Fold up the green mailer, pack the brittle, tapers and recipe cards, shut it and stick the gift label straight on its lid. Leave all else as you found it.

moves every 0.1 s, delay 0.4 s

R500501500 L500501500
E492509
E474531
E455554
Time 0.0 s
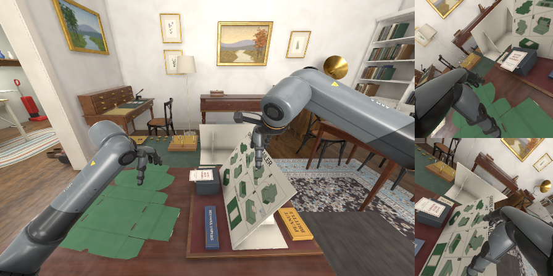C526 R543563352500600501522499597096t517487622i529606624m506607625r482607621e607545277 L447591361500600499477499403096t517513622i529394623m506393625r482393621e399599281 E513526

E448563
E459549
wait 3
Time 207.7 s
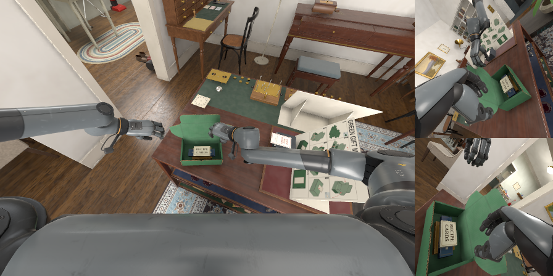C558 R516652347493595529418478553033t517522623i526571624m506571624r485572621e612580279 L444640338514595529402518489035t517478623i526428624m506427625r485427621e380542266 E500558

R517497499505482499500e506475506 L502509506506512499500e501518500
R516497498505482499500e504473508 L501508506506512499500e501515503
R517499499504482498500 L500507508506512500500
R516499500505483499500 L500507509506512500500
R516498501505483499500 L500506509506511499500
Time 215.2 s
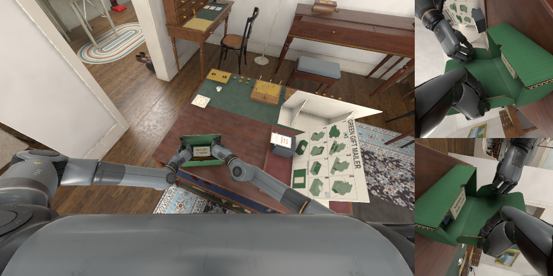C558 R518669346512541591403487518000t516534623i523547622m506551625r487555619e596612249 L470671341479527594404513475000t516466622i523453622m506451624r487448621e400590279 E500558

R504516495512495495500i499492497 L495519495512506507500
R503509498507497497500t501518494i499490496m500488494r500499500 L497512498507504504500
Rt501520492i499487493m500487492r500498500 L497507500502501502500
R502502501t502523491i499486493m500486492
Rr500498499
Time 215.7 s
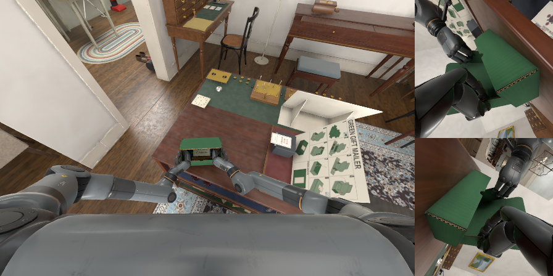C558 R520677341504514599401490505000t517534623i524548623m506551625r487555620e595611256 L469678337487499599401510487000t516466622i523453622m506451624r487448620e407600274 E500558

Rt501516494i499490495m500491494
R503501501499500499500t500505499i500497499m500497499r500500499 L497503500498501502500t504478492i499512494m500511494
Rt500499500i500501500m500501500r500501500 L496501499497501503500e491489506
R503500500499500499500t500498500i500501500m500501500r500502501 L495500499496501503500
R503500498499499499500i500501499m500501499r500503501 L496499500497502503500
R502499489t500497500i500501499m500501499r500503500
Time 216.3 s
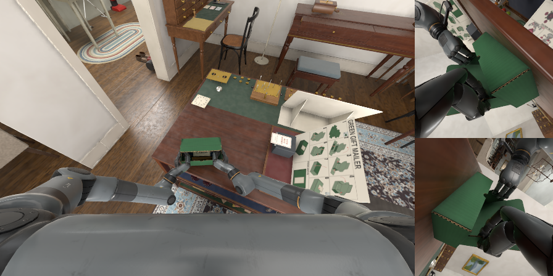C558 R520678341502511599400491503000t517534623i524548623m506551625r487554620e594611258 L469679337490495599401508490000t516466622i524453622m506450624r487448620e410602273 E500558

R502498478t500494500i501510501m500506499r499507500 L497501501
R501497465t500489500i501515500m500515498r499512500
R503495460499501501500t500489500i502521500m500515498r499512500 Li499513493m500511493r500501500
R511493469494502506500t500493500i501512500m500512499
R520490482490503511500t500499500i500504500m500504500
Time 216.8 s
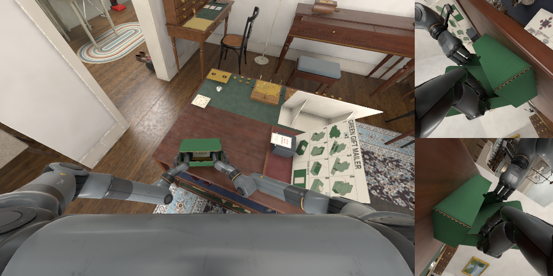C558 R520677337500512599400493501006t516532623i524553624m506555626r486558620e597610256 L469678336492500600400504492000t517466623i524452623m506451624r487449620e406598275 E500558

R522486489488503513500
R519481492488503514500
R512475497489504514500e521479490
R506472502489504513500t500501500e518481491
R501470505488503513500e516481495
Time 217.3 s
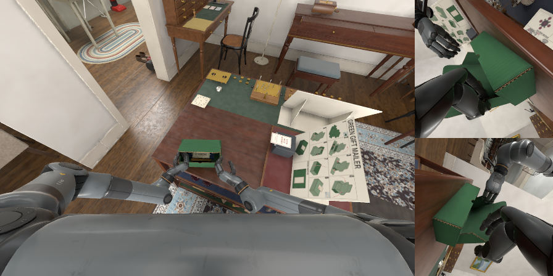C558 R528672321501525597402480507033t516522623i526571624m506571624r485571621e608603245 L468678336492499600400504492000t517466623i524453622m506451624r487449620e406598275 E500558

R498470506488503514500
R496471507489503514500
R493472509489503513500
R490473510489503513500
R487475510489504514500
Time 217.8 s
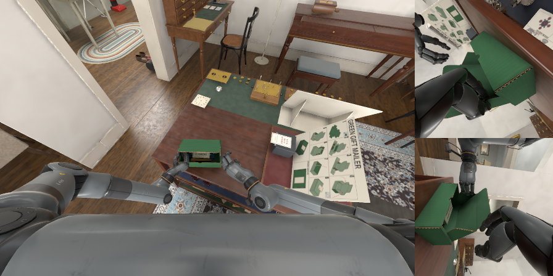C558 R531656321498547588411458520031t517523623i526571624m506571624r485571621e618592242 L468678336492499600400504492000t517466623i524453622m506451624r487449620e406598275 E500558

R483478512489506512500
R478481513489507510500
R475485513489510509500e478528494
R473488513489513507500e474529504 Lt503478491i499513493r500500501
R472492512489513505500
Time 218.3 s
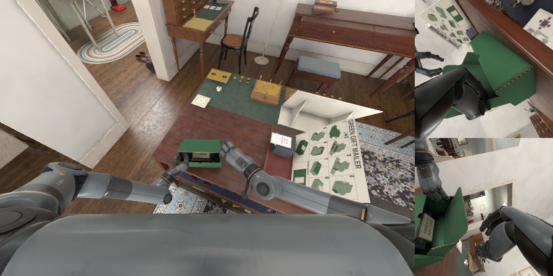C558 R524642326490564576426444537031t517523623i526571624m506571624r485571621e618592241 L468678336492499600400504492000t517466623i524453622m506451624r487449620e406598275 E500558

R471495512489513504500
R471498511488513504500 Lr500502500
R470499511488513504500 Lr500505498
R470499512488513505500
R470500512488513505500
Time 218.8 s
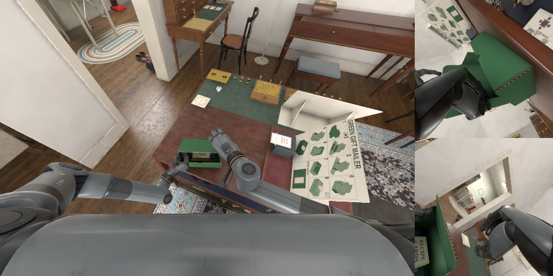C558 R510636333496578562445446564031t517523623i526571624m506571624r485571621e603607244 L468678336492499600400504492000t517466623i524453622m506451624r487449621e406598275 E500558

R471501512489513505500e453515519
R471502512489513505500e453510518
R473507511488513505500e457505520
R477513510488513505500e467499525
R486522507489513505500e481495525
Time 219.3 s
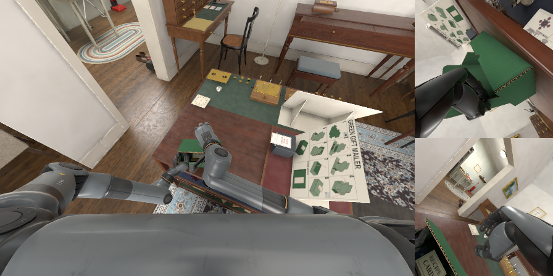C558 R494636338501590543468459586031t517523623i526571624m506571624r485571621e579619253 L468678336492500600400504492000t517466623i523453622m506451623r487450621e406598275 E500558

R494526502490512504500e493494520
R500523494494507503500e503495511
R501518486e507499500
R501516484
R500516485500500500500
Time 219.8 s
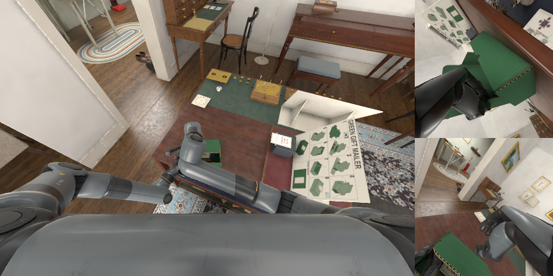C558 R484644342500597522494478597031t517523623i526571624m506571624r485571621e565618264 L468678336492500600400504492000t517466623i523453622m506451623r487450621e406598275 E500558

R500518489e499504487
R500521492e499504487
R501521494t500496501
R501520496t500494502
R502516498t500492502 Lt501478491i499514492r500501500
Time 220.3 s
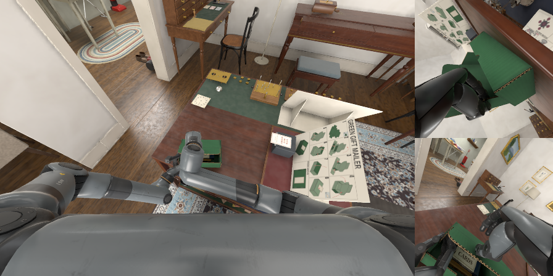C558 R484652335499598521496479598029t517525623i526571624m506571624r485571621e567619263 L468679336492500600400503492000t517466623i523453622m506452623r487450621e406598275 E500558

Rt500492502
R501507500t499491501
Rt499491501
hold
Rt498492501
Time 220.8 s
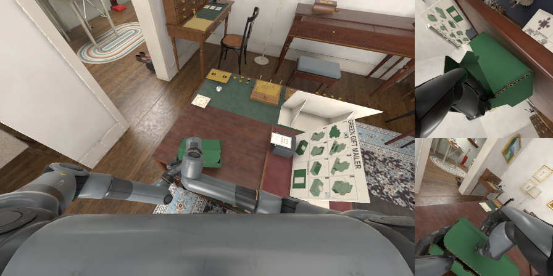C558 R484659333499598521496479598028t518527623i526571624m506571624r485571621e567620258 L468679336492499600400504492000t518467623i523453622m506452623r487451621e406598275 E500558

R501501500500501499500t498492501 L500500501
R499488504500507499500
R496477507500511500500 Lt501484495i499509495m500507496
R496483505500507500500 L499502501500503499500t500495499i500503499m500502499r500501500
L499504502501505498500t500501500i500499500m500499500r500499500
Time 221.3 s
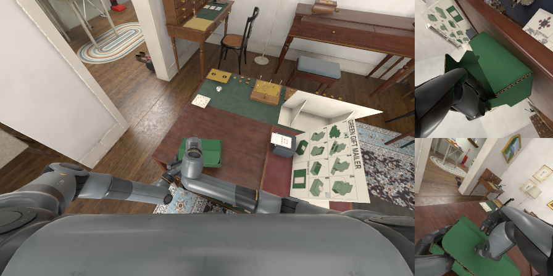C558 R484659333499598520497480598031t517523624i526571624m506571624r485571621e566620258 L468679336492499600400504492000t517467623i523454622m506452623r487450621e406598275 E500558

R501500501501501499500t500499500 L499505503502505498500t501501500i500498500m500499500r500499500
Rt500501500 L499505501502505499500t501501500i500498500m500498500r500497500
R501502501500500500500t500503500 L499505491t501502499i500497500m500497499r500497500
Rt500504500 L500504478t500505500i501490501m500491500r499493500
L500503465t500512500i501485502m500487501r498481501
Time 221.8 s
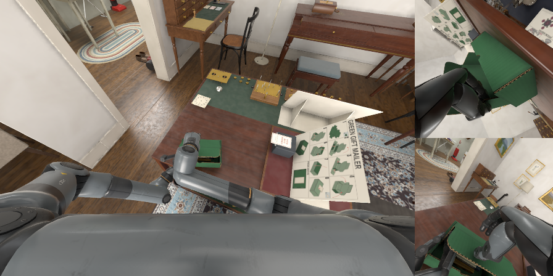C558 R483652335501598520507480598037t516517624i526571624m506571624r485571621e561620259 L468679337497498600400506497001t517469623i524453622m506451623r487450621e407598276 E500558

R500502498t501503499 L495501461498500499500i502483502m500483502r499484500e487495490
R500510493t501503499 L479496475492500498500t500506500i501487501r499490499e477480496
R499519489 L465490494485499496500t500500501i501492501m500492501r500496499e467465501
R498524488 L460485508482499495500t500496500e465455504
R498524488 L465481516482499495500e470451505
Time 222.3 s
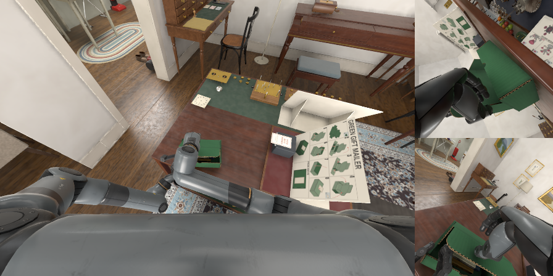C558 R483652335502598521507479598033t516522624i526571624m506571624r485571621e561620259 L467680324500498600400507500026t517479623i525437624m506437624r486433622e404599271 E500558

R499524488 L476476526482499496500e477450508
R500518490t501499500 L488473533482499496500
R501498503 L497473537482499495500
R501478515t500497501e500497511 L502474539482498495500
R501470520e498496515 L507476540482498495500
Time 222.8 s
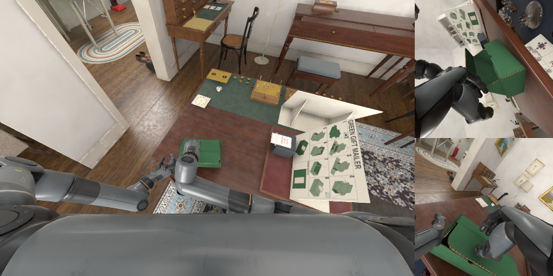C558 R483663328502598521507479598030t517525623i526571624m506571624r485571621e562621255 L449672328499530595401514495031t517477623i526430625m506429625r485429621e389577273 E500558

R502470521e497497514 L512478540481499495500
R501469521e495497514 L519482538481499495500
R502470515e495496512 L526488535482499496500
R503479494496500500500t500501500 L533494531482499496500
R503489474493500500500 L536498528481499495500
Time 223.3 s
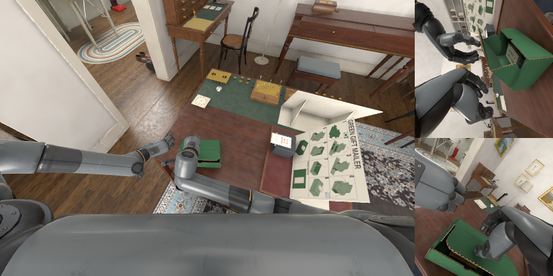C558 R483655334502598521507479598032t517522624i526571624m506571624r485571621e562620258 L450660347500558582403519487031t517477623i526430625m506429625r485429621e386561277 E500558

R503493464492500501500 L538503524481498495500
R503493463492500501500 L539508521482498496500
R503495463491500500500 L539513519482499496500
R504501465491500500500e501503485 L538516518482499495500
R505512471491500500500 L537519516482499495500
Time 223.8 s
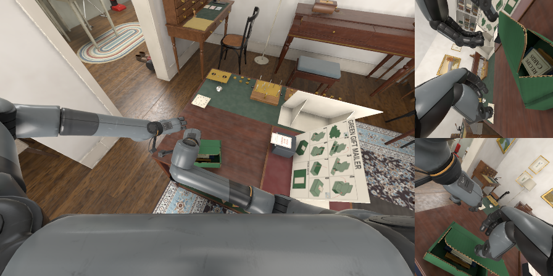C558 R485643329501599512507488599031t517523624i526571624m506571624r485571621e560621257 L468657365506584554405521476031t517477623i526430625m506429625r485429621e399553295 E500558

R505520479492500500500 L536522513482499496500
R503515489495500500500 L536523513482498496500
L533525511484498496500
L519532505491499498500
R500501500 L504538500
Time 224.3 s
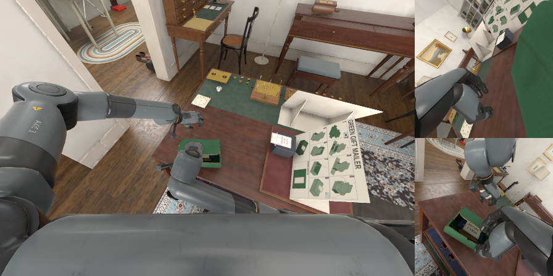C558 R487645312500600497507503600031t517523624i526571624m506571624r485571621e563622248 L490666373513597522408519467031t517477623i526430625m506429625r485429621e420563307 E500558

L497540499
L497537498
L498524498
hold
L500502502500500500500
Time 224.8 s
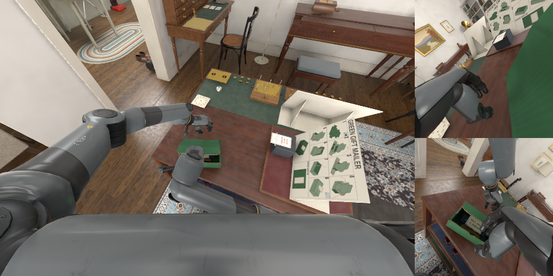C558 R487647310500600495507505600031t517523624i526571624m506571624r485571621e563622247 L499681374516599506409517463031t517477623i526430625m506429625r485429621e435580306 E500558

hold
hold
hold
hold
L500502502
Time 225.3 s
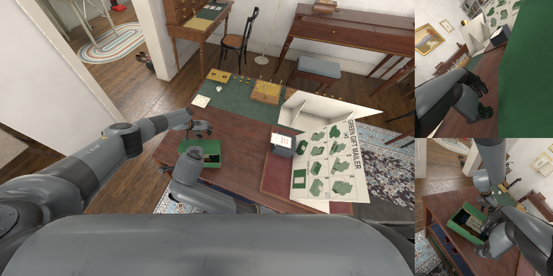C558 R487647311500600495507505600031t517523624i526571624m506571624r485571621e563622247 L499688373516598506409518463031t517477623i526430625m506429625r485429621e443589302 E500558

L500502503
hold
hold
R500502501 L500502501
R500508504500499500500 L498503498500499500500
R501513506 L496505495500498500500
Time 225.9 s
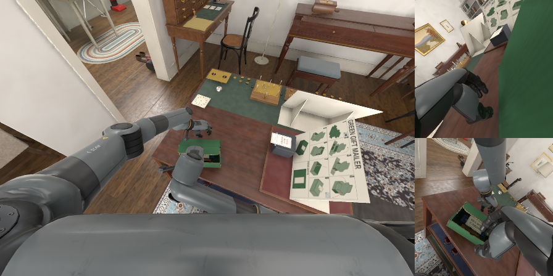C558 R487647311500600495507505600031t517523624i526571624m506571624r485571621e563622247 L499688374516598507409518463031t517477623i526430625m506429625r485429621e444589302 E500558

R501515508500498500500 L495506494500498500500
R500516508501498500500 L496505494500498500500
R500518506505499500500 L498504496
R501520503509499500500
R501528499511500500500 Lt500501501
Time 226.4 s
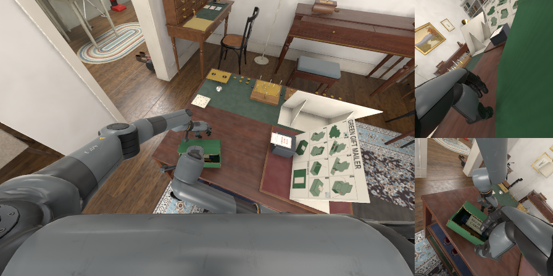C558 R488651313500600495505505600031t517523624i526571624m506571624r485571621e564622248 L497690372516598507410518461031t517477623i526430625m506429625r485429621e440589301 E500558

R501535498513500500500m500505502e512499497 L501502500
R501538501514500500500m500507503e510499500
R501538505513500500500m500508503e505499502
R501536510513500500500m500508502e500499506 Lt503501500
R502533514514500500500m500507501e496499509
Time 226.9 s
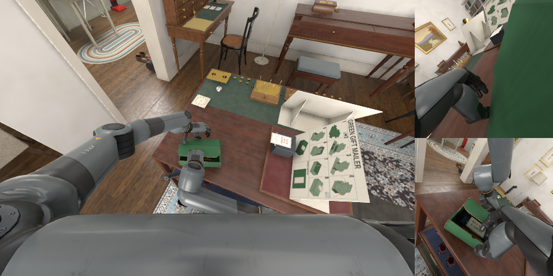C558 R487661315501600509504491600029t517523624i526571624m506566623r485571621e567622247 L497690371516598507410518460031t515476623i526430625m506429625r485429621e438589302 E500558

R502523518515500500500e494499512
R501513521515500500500e494499514
R501504522514500500500m500503501
R501499521512500500500m500502501 Lt503501501
R500498517508500500500m500504501
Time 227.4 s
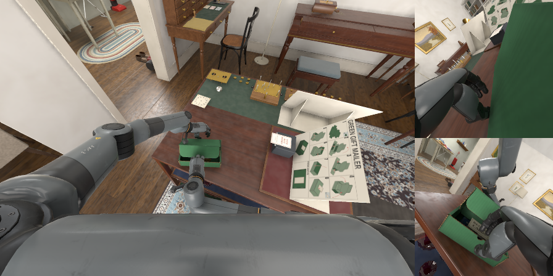C558 R488680321502592538504462592032t517523624i526571624m506572625r485571621e568621251 L497690371516598507410517460031t516477623i526430625m506429625r485429621e438589301 E500558

R500499510 Lt503502500
R500498499499500500500
R500498489496500500500m500504500 L501500500501500499500
R500498484495500500500 L500482501502505495500
R499498484495500500500 L499463501504511491500e469486502
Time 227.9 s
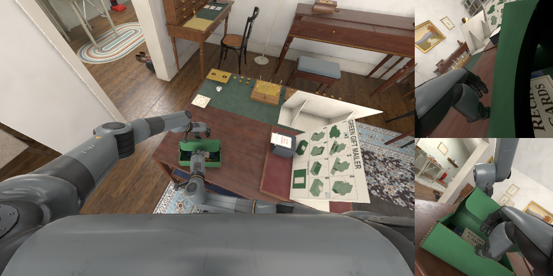C558 R488680330502584554503446584031t517523624i526571624m506570625r485571621e565621255 L497690371515599506410516460032t516477624i526430625m506429625r485429621e438588301 E500558

R499500490496500500500 L496457496504513489500t499500500e462486498
Rm500499500 L494461486503514489500t498499500e460492491
L490476472503514489500e461500484
L490490463502513490500t499499500
R500501500 L494502469501508494500
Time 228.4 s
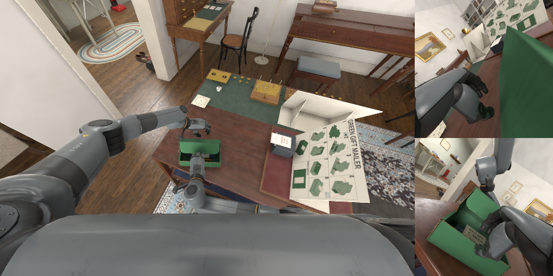C558 R488678324502588547503453588032t517523624i526571624m506573625r485571621e567621252 L497677370526596507408527473033t519478624i526430625m506429625r485429621e427584302 E500558

Rm500499500 L498507483500503497500
L500507492
Rm500501500
Lt505502501
Rm500504501 Lt506503501
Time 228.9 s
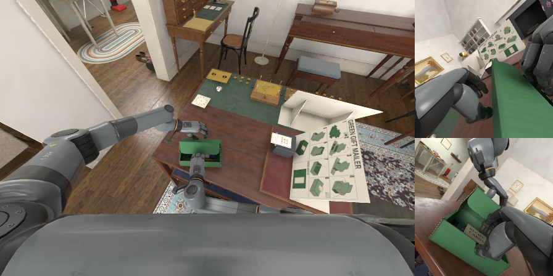C558 R488678323502588547503453588031t517523624i526571624m506571625r485571621e568621252 L494670357540592506409540490031t515477623i526430625m506429625r485429621e414586294 E500558

R500501501m500505501 L501506497
R498505500502500500500 L501508494t507504501
R497509501504501500500m500506501 L500511491499501500500t508504501
R497510505505501500500 L500512490
R499511509504500500500m500505501 L500510493t507505501
R500510511503499500500m500505501 L500508494
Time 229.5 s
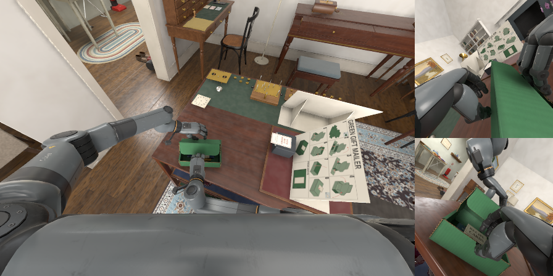C558 R488679323502588548503452588030t517523624i526571624m506568624r485571621e567621252 L493671355540591505409541491029t513475623i526430625m506429625r485429621e413587293 E500558

R500507511503499500500 L501508493
R500505508 L501508492
L500509490t506506502
R500502503500500500500m500505501 L500510489t508506502
R500502501501500500500 L500512488
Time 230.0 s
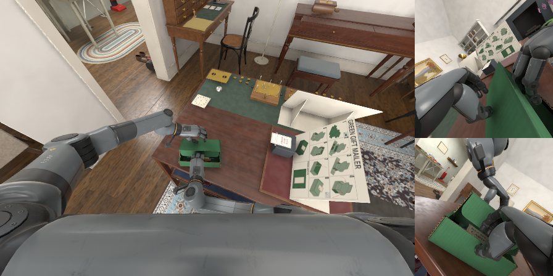C558 R488684327503584554503446584031t517523624i526571624m506570624r485571621e563621254 L493673353540591505409541491030t516475623i526430625m506429625r485429621e413588292 E500558

R500501498501500500500 L501513487t511508502
R499499495501500500500 L501514486t511510502
R499495489498500500500m500506500 L500516485t512511501
R498490483494500500500 L500518484
R499480480490500500500e518501488 L500517485t512512501
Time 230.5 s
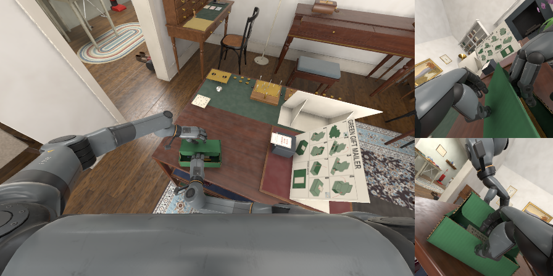C558 R488685327503582557504443582031t517523624i526571624m506570625r485571621e562621255 L493674351540591506409541492027t514473623i526430625m506429625r485429621e412588291 E500558

R499470480487500501500m500509502 L500516486t510513502e499503496
R499463484483499501500m500502501 L500515490t505510501e500503497
R499458492482500500500m500497500 L500513492t504506501
R499455501484500500500m500495499 L499511494t502504500
R499458509487500500500 L499508497t500502500
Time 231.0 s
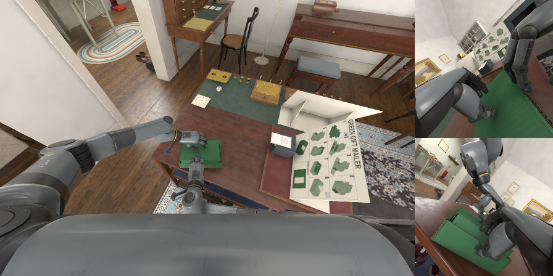C558 R487676316502589546504454589033t517523624i526571624m506575625r485571621e568622248 L493679345540591504409540491035t525480624i526430625m506429625r485429621e411591288 E500558

R500475508492500500500 L499508498t498502500
Lt497502500
L501507499t496502501
R500501501 Lt496502501
R502500502501501500500t500499499i500501500m500501500r500501500 L502504500t495502501
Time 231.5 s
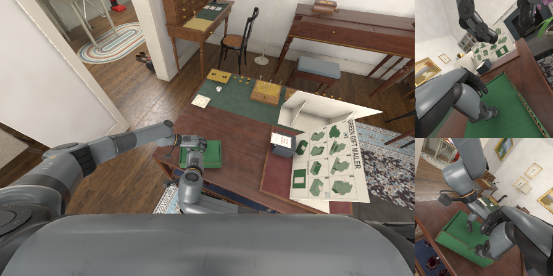C558 R487655316501598521504479598031t517523624i526571624m506571624r485571621e568622246 L493682343540591504409540491035t525481624i526430625m506429625r485429621e412592287 E500558

R514498508503507498500e502500502 L502492501t494501500
R528496514505514496500t500499500e502500501 L501479502t493498500i500503500m500503500r500503500
R534494516505516496500e502499500 L497475502500499499500t496493499i499505500m500505500r500505500
R535493515506516495500e502499500 L493479499500497500500t499492499i499505500m500505500
R536492516507517495500e501500502 L490480498500497500500t500493500i499506500m500505500r500505500
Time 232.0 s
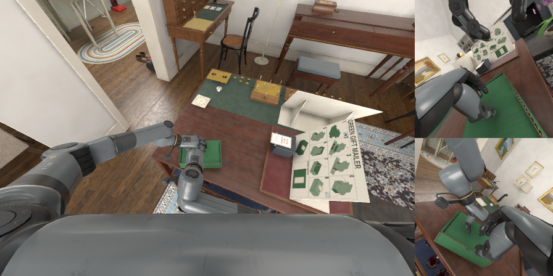C558 R488655316502598522506478597032t517523623i526571624m506571624r485571621e568622246 L493682342540592504409540491034t521480624i526430625m506429625r485429621e411592288 E500558

R536493517506517495500e500500503 L489479500500497500500t500495500i499506500m500505500r500505500e481485492
R537493518506517495500e500499504 L489479501500497500500t500496500i499506500m500505500r500505500
R538492519506517495500e501499506 L489478502500497500500t500494500i499506500m500506500r500505500
R539492519506517495500 L489476504500496500500i499506500m500506500r500505500
R540493518506517495500 L490476504500496501500t500495500i499506500m500506500r500505500
